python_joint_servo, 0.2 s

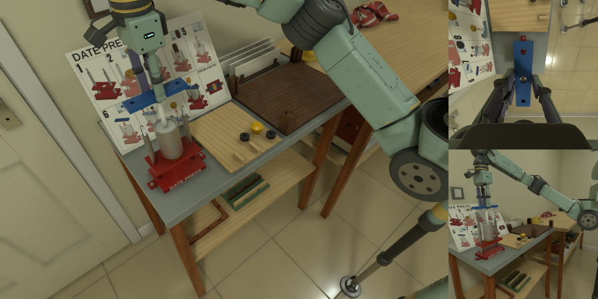R joints 13 121 -78 63 -65 113 -18, 728 226 274, 0 0 -100, -97 24 0, 32. Torso joints 607. Base. Camera 331 482 575, 44 -51 -74, -78 -62 -4
arm.servo_j([0.231, 2.113, -1.366, 1.106, -1.140, 1.966, -0.312])
arm.gripper.move(0.032)
torso.move(0.607)
base.move(0.000, 0.000, 0.000)

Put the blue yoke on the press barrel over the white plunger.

arm.servo_j([0.242, 2.102, -1.366, 1.133, -1.141, 1.952, -0.302])
arm.gripper.move(0.000)
